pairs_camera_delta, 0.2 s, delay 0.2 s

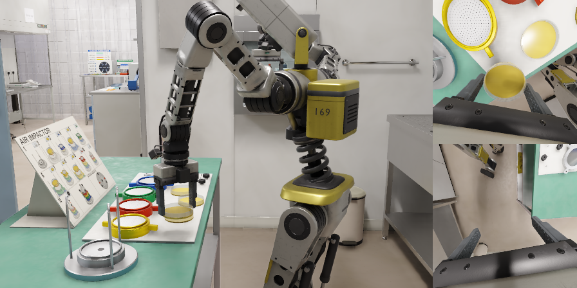R 201 -264 1803, 1 98 21, -100 2 -7, 110. L -104 167 1176, 1 98 21, 82 -12 56, 84. Base. Camera 496, -1 -98 -21

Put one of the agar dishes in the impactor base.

R: position x=+0 y=+0 z=+0 | L: position x=-36 y=-73 z=-48 rotation rx=+0.1 ry=+0.0 rz=-0.2 grip=-3 | base forward=+0 left=+0 turn_left=+0.0
